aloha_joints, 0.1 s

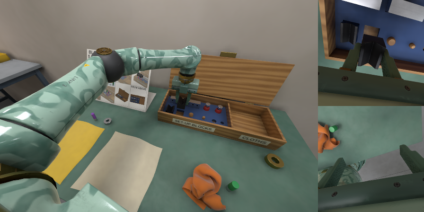R joints 140 74 -102 139 162 -124 110, 298 -285 1107, 0 0 -100, 0 -100 0, 110. L joints 103 18 -99 64 130 -103 85, 597 120 971, -1 -1 -100, 12 -99 1, 40. Torso joints 304. Base. Head 26 43. Camera 155 36 1345, 66 32 -68, 43 -90 0
[1.800, 0.307, -1.733, 1.120, 2.273, -1.790, 1.481, 0.36, 2.450, 1.291, -1.782, 2.432, 2.829, -2.160, 1.916, 1.00, 0.304, 0.000, 0.000, 0.000, 0.449, 0.750]

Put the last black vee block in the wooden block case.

[1.779, 0.307, -1.733, 1.114, 2.251, -1.771, 1.469, 0.00, 2.451, 1.292, -1.782, 2.434, 2.829, -2.161, 1.917, 1.00, 0.304, 0.000, 0.000, 0.000, 0.446, 0.749]
